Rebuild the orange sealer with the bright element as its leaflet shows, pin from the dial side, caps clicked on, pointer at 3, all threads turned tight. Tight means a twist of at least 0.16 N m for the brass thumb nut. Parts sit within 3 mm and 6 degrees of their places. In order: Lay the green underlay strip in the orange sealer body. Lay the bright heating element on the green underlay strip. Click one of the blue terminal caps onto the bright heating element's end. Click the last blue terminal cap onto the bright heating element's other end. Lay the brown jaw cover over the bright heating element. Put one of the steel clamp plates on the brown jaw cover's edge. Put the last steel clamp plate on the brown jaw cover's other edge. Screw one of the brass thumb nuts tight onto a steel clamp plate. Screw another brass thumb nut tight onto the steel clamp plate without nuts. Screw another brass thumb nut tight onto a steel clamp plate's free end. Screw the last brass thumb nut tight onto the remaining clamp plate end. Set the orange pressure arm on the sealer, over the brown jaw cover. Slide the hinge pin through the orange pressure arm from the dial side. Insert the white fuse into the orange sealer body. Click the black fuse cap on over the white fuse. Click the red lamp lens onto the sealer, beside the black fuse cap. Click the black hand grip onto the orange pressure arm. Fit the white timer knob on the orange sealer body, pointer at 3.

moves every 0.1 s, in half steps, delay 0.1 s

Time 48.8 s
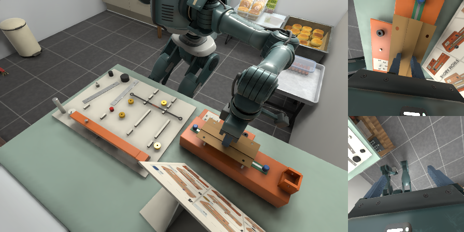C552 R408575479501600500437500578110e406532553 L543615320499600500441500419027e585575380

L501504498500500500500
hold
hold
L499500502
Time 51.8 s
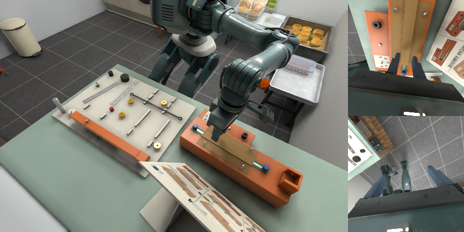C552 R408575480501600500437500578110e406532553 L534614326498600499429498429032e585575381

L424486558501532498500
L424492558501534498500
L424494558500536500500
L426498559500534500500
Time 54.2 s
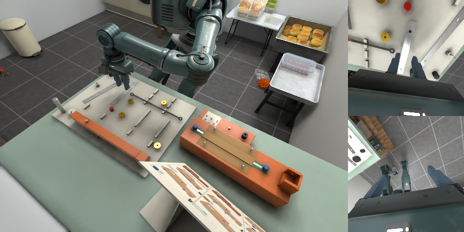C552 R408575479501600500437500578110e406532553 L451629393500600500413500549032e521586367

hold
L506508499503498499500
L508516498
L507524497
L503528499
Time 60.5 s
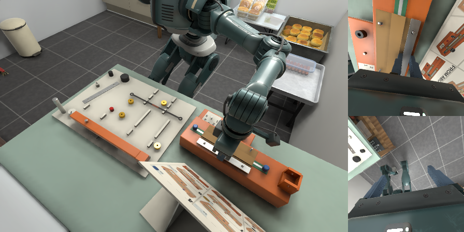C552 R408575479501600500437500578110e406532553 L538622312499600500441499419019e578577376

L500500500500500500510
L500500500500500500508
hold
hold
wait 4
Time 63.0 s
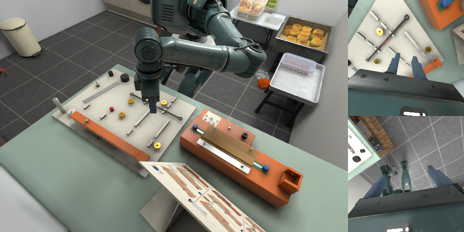C552 R408575480501600500437500578110e406532553 L484612351500600500507500400032e555578366

L408512564500466500500
L408514564502466501500
L408516564502466501500
L408518564500466500500e417490506
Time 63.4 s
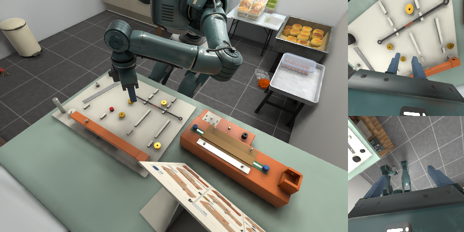C552 R408575480501600500437500578110e406532553 L465614365500600500531500405032e537580365

L411518564500468500500e417480510
L414520563499468502500
L412526562499466502500
L414530559500468500500
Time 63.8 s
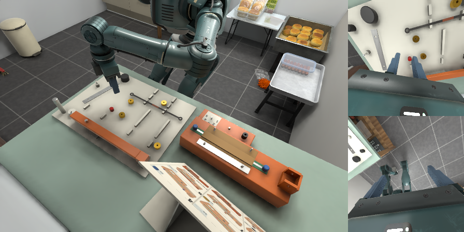C552 R408575480501600500437500578110e406532553 L446618379501600500553500415032e519578367

L424538555502472501500
L439540546501478503500
L463536528499486502500
L482526512500492500500
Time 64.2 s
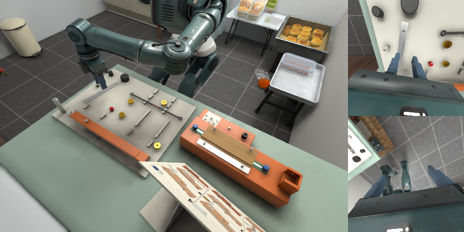C552 R408575480501600500437500578110e406532553 L430626391500600501569500428032e502581373

hold
hold
hold
L500500500
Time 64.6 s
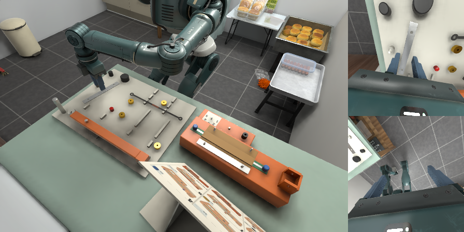C552 R408575480501600500437500578110e406532553 L428629392500600501572500431032e500583374

hold
L498506499499500502500
L496514495
L496522495
L497528498
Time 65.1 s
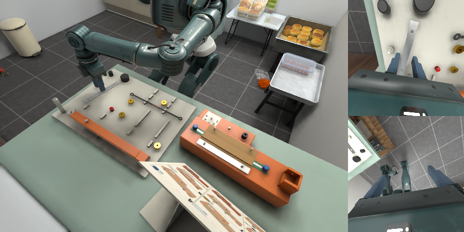C552 R408575480501600500437500578110e406532553 L427631391499600500572501431032e500583374

L500528500
L502524501
L500514500
L500506500
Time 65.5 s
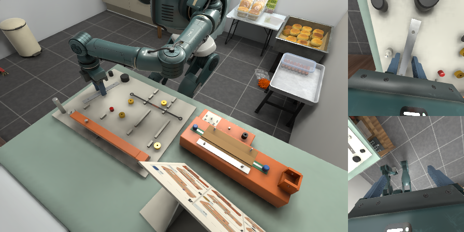C552 R408575479501600500437500578110e406532553 L427636392499600500572501431032e500586375

hold
L500502500500500500483
hold
hold
hold
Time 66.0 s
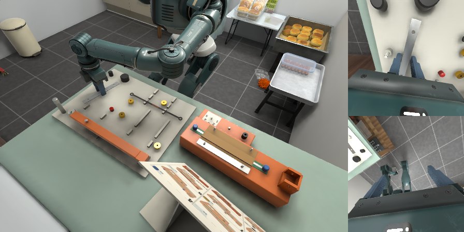C552 R408575480501600500437500578110e406532553 L427636391499600500572500431021e500586375

hold
hold
L500502500500500500495
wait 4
L500492500
L504476498500502500500
L519454489499508502500
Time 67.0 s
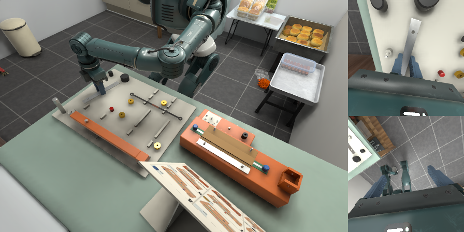C552 R408575479501600500437500578110e406532553 L427636391500600500572500431019e500586375

L540438478499514502500
L562440466500520500500
L575448458501526498500
L584460455501528498500
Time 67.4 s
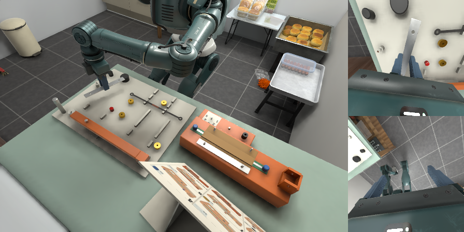C552 R408575480501600500437500578110e406532553 L437624386499600500563500422019e508581370

L588464452500530500500
L591472452498530499500
L591478452499530497500
L589482451499530497500
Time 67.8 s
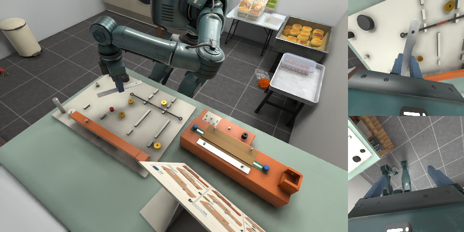C552 R408575479501600500437500578110e406532553 L456617376499600499545500410019e526578365

L589484451501530498500
L592484450500530500500
L595486449500532500500
L595488449500532500500
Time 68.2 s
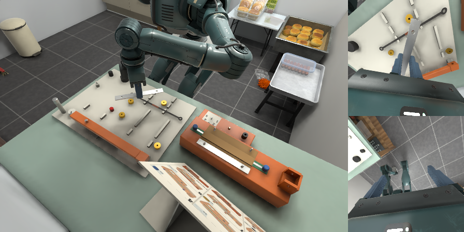C552 R408575479501600500437500578110e406532553 L475614365499600500524500403019e546578365

L593492448499532497500
L593494448499532497500
L595494449498532499500
L595494449500532500500
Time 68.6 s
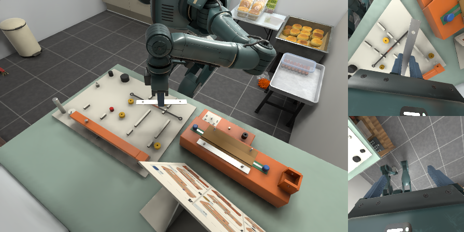C552 R408575479501600500437500578110e406532553 L494612355499600500500500400019e564577369

L592496450500532500500
L591498452500532500500
L594500451500532500500
L594502451500532500500
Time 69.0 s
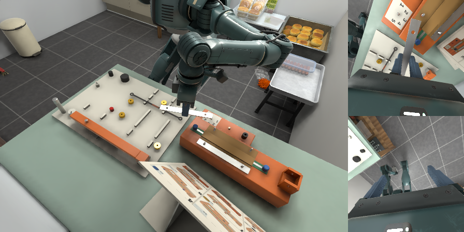C552 R408575479501600500437500578110e406532553 L514612344498600500477500403019e579576376

L595504449498534499500
L592508450498532499500
L591510452499532497500
L586516456501530498500
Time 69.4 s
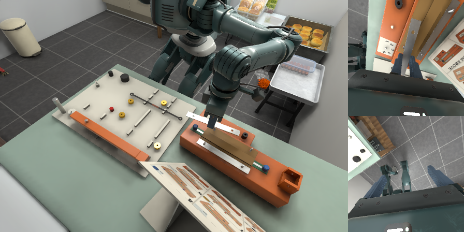C552 R408575480501600500437500578110e406532553 L534613333498600500455499411019e588575383

L573520461500526500500e517502514
L548522474498518499500e513506509
L526518486498510499500
L510510495
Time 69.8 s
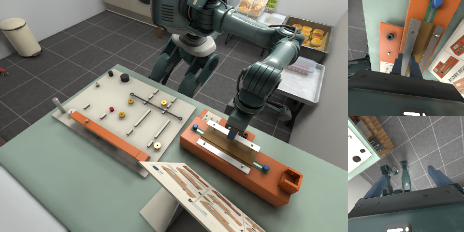C552 R408575479501600500437500578110e406532553 L547617326498600500441499419019e591575386

hold
hold
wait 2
L499500502502498501500
L498504503
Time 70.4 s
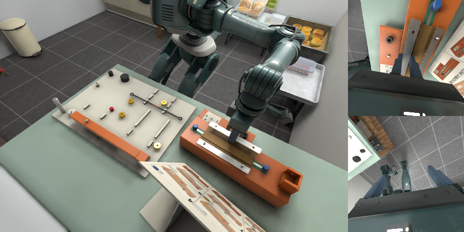C552 R408575479501600500437500578110e406532553 L548618325498600500441499420019e592575386

L499508502
L500510500
L500512500
L500512500
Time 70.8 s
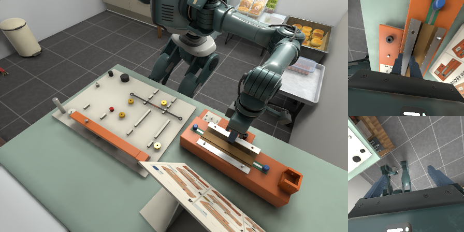C552 R408575480501600500437500578110e406532553 L548620326498600500441499419019e592575386

L500510500
L500510500
L500508500
hold
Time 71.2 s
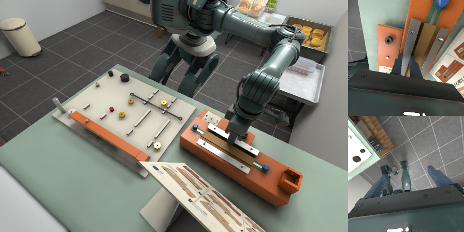C552 R408575479501600500437500578110e406532553 L548622326498600500441499419019e592575387

hold
L500500500500500500510
L500500500500500500508
hold
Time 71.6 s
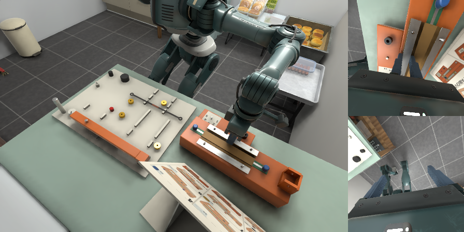C552 R408575480501600500437500578110e406532553 L548623326498600500441499419020e592575387

hold
hold
L497492501500496500500
L493480500500492500500
L478468500500470500500
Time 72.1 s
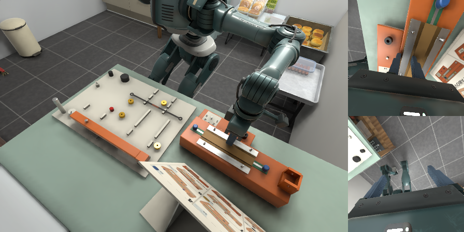C552 R408575479501600500437500578110e406532553 L548622326498600500442499418027e592575387

L461462501500444500507
L447468501502424501500
L441476500502414501500
L439486499501410498500
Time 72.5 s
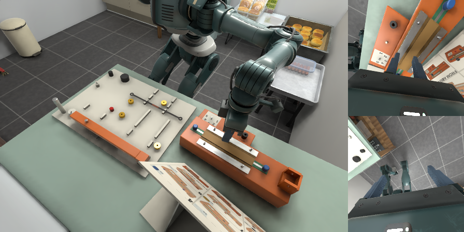C552 R408575480501600500437500578110e406532553 L540615326498600500475500403034e588575383

L438492500501410498500
L437496502501408498500
L438498500500406500500
L438502500500408500500
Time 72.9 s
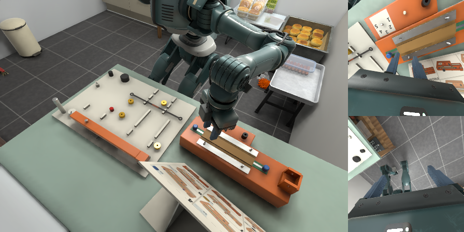C552 R408575480501600500437500578110e406532553 L527613326499600501539501408034e580576377

L438504500500408500500
Re500500500 L438508500500410500500e459498478
L438508500500408500500
L438510500500408500500
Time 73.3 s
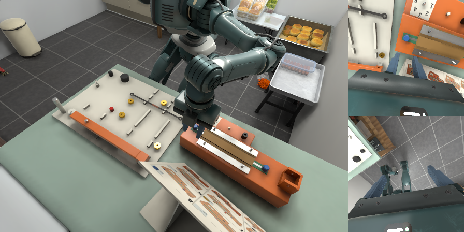C552 R408575479501600500437500578110e406532553 L514613326499600500588501452034e571577372

L437516502502408501500
L440522501500410500500
L440526501500410500500
L442536501500414500500
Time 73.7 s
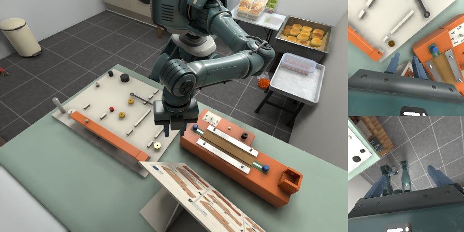C552 R408575479501600500437500578110e406532553 L501616327499600500599501517034e562578368

L448546500498420499500
L465546499498442499500
L481538500500470500500
L493522500
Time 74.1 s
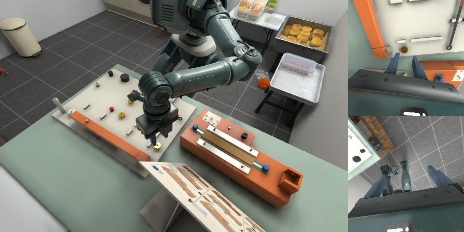C552 R408575479501600500437500578110e406532553 L490625327499600500575501566034e554581366

hold
L500500500499500502500
hold
hold
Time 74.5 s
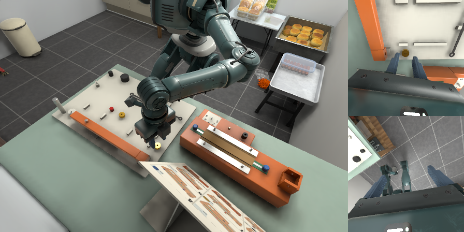C552 R408575480501600500437500578110e406532553 L489628327499600500572501569034e553581366

L498508499
L498518499
L498528499
L498534499
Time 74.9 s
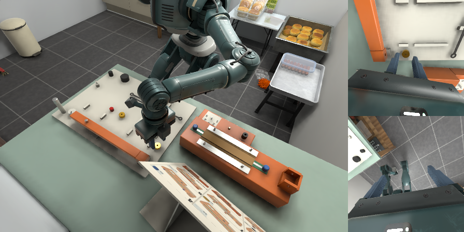C552 R408575480501600500437500578110e406532553 L489630327499600500572501569034e553582366

L498530499
L500516500
L500506500
hold
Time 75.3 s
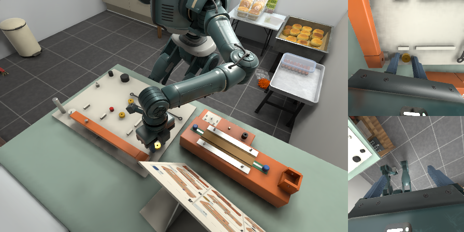C552 R408575479501600500437500578110e406532553 L489635326499600500572501569034e553584366

L500500500500500500466
hold
hold
L500500500
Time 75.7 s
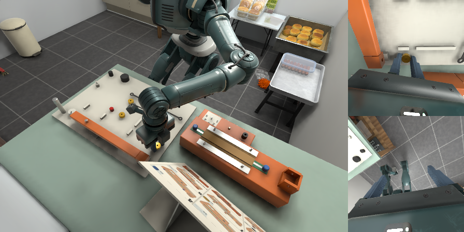C552 R408575480501600500437500578110e406532553 L489635326499600500572501569021e553584366

hold
hold
L501488498
L504472498500496500500e501484498
L519450493500486500500
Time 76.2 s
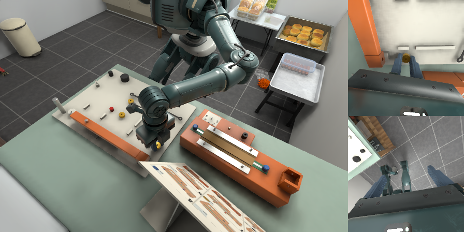C552 R408575479501600500437500578110e406532553 L489634326499600500572501570020e553583366

L536434488500474500500
L560432482500460500500
L577440474501448498500
L587452468500440500500
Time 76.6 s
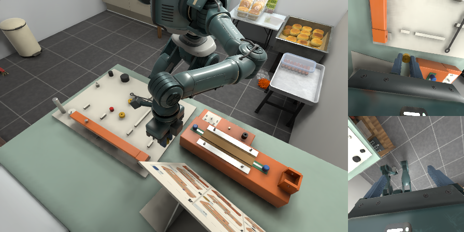C552 R408575480501600500437500578110e406532553 L501620322499600500550501587020e560578368

L591462466500436500500
L591472466500438500500
L591478466500436500500
L590486468501436498500
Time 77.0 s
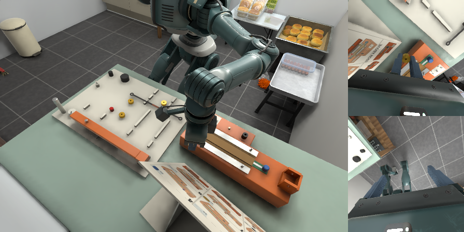C552 R408575480501600500437500578110e406532553 L518613316499600499511501599020e566577370

L593490467501438498500
L593496467500438500500
L592502469500438500500
L583512471500442500500
